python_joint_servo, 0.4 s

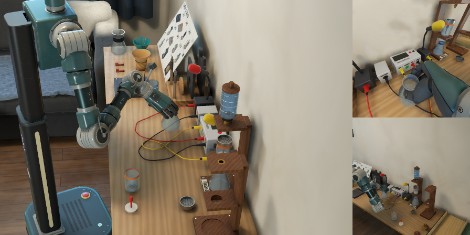R joints -3 29 -30 124 -22 -87 116, 461 -178 896, 54 21 -82, 36 -93 0, 35, tips 15 21 124, 21 70 125, 4 71 126, -13 64 122, -28 66 109. Torso joints 783. Base. Camera -358 -1776 2175, 38 71 -59, 90 -44 4
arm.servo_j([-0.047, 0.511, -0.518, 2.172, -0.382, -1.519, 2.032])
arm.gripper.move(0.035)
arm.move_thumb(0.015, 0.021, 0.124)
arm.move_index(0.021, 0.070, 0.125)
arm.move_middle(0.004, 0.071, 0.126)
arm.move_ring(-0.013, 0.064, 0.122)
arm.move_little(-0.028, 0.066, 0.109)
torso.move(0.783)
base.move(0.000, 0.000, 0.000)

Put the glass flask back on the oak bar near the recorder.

arm.servo_j([-0.047, 0.512, -0.514, 2.171, -0.380, -1.516, 2.031])
arm.gripper.move(0.020)
arm.move_thumb(0.016, 0.035, 0.122)
arm.move_index(0.020, 0.061, 0.123)
arm.move_middle(0.004, 0.065, 0.124)
arm.move_ring(-0.013, 0.065, 0.122)
